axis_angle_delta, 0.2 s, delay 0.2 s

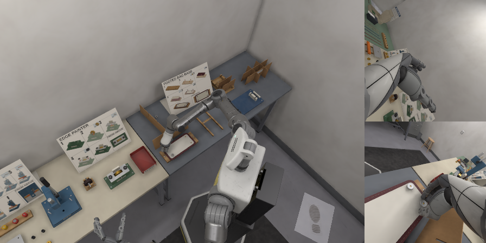R 532 -184 44, 1 -1 -100, 9 100 -1, 24, tips 15 30 134, 25 70 135, 7 71 135, -11 44 70. L 508 452 488, 57 -81 17, -82 -57 2, 104, tips 9 10 133, 25 -112 135, 7 -113 135, -11 -113 131. Base. Camera 146 596 1735, 19 -51 -84, -91 -41 4

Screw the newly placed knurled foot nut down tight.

right position: 0.0 0.0 0.1; rotation: 0.12 0.16 0.98 4.4; gripper: 2.4; thumb: 0.0 0.0 0.0; index: 0.0 0.0 0.0; middle: 0.0 0.0 0.0; ring: 0.0 -0.1 0.1
left position: -0.1 0.0 0.0; rotation: 0.80 -0.38 -0.46 0.1
base: 0.0 0.0 0.0
